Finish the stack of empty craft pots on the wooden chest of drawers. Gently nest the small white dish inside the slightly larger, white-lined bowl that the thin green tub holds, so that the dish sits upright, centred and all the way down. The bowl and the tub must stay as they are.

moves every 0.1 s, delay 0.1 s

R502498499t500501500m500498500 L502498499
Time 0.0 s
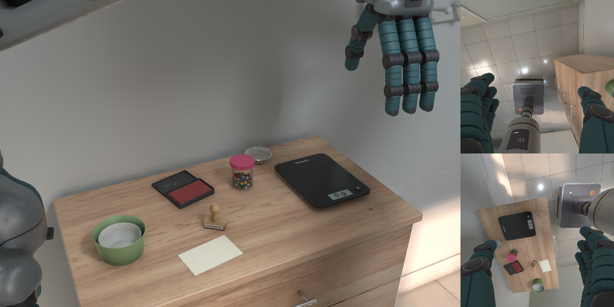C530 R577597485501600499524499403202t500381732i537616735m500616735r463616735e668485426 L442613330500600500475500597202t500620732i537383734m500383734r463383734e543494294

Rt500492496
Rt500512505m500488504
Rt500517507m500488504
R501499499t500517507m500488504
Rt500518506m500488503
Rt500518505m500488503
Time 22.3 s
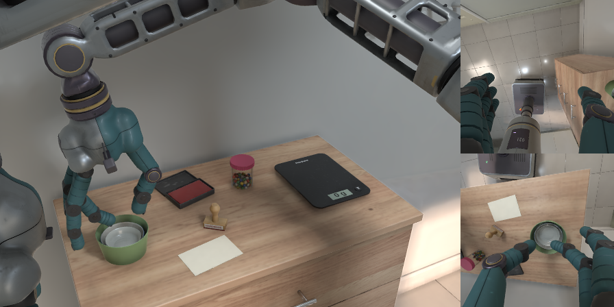C530 R446651452518598507408519466036t500482732i537616735m500546734r463616735e536537475 L442613331500600500476500597202t500620732i537383734m500383734r463383734e544494294

R503469500
R502478500
R502486500
hold
R502497499
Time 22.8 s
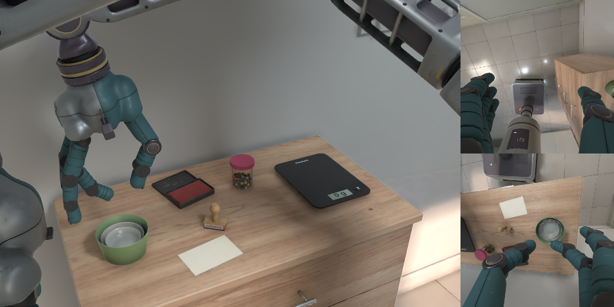C530 R447636453518598507408519466036t500482732i537616735m500546734r463616735e539530474 L442613330500600500476500597202t500620732i537383734m500383734r463383734e543494294

hold
hold
R501498499
hold
hold
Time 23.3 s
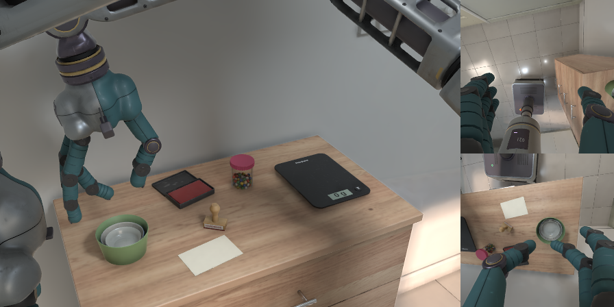C530 R447636453519598507408520466036t500482732i537616735m500546734r463616735e538530474 L442613330500600500476500597202t500620732i537383734m500383734r463383734e544494294

hold
hold
hold
hold
hold
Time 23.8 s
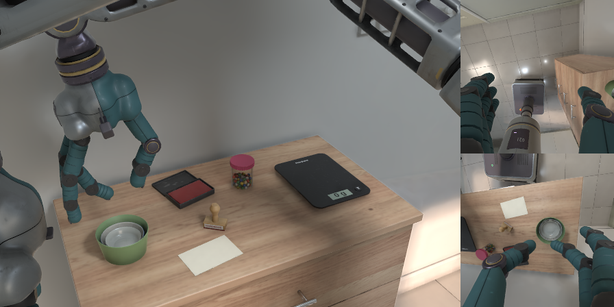C530 R447636453519598507408520466036t500482732i537616735m500546734r463616735e538530474 L442613330500600500476500597202t500620732i537383734m500383734r463383734e544494294

hold
hold
hold
hold
hold
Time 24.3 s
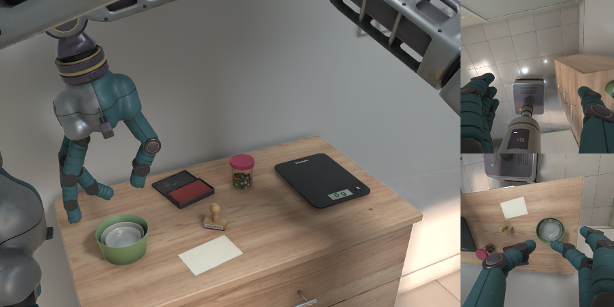C530 R447636453519598507408520466036t500482732i537616735m500546734r463616735e538530474 L442613330500600500476500597202t500620732i537383734m500383734r463383734e544494294

done
